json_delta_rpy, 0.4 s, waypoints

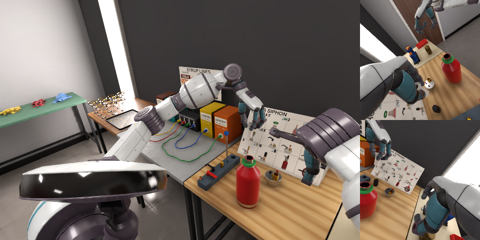R 669 -226 1155, 13 7 -99, 99 1 13, 33, tips 24 22 137, 24 95 139, 9 54 93. L 843 86 1133, -1 0 -100, -1 100 0, 14, tips 21 -39 153, 30 -71 155, 6 -76 154. Base. Camera 117 -340 1577, 55 72 -43, 76 -65 -11

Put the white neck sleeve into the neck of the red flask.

{"right": {"position": {"x": -0.5, "y": 0.2, "z": 0.2}, "grip": 0.28, "thumb": {"thumb_x": 0.0, "thumb_y": 0.2, "thumb_z": -0.4}, "index": {"index_x": 0.2, "index_y": -0.6, "index_z": -0.5}, "middle": {"middle_x": 0.0, "middle_y": 0.0, "middle_z": 0.1}}, "left": {"position": {"x": -139.0, "y": -85.1, "z": 44.5}, "rotation": {"roll": -0.2, "pitch": 0.0, "yaw": 0.0}, "grip": 0.00, "thumb": {"thumb_x": 1.3, "thumb_y": -10.8, "thumb_z": -2.9}, "index": {"index_x": -0.5, "index_y": 8.0, "index_z": -2.8}, "middle": {"middle_x": 0.3, "middle_y": 2.6, "middle_z": -1.0}}}
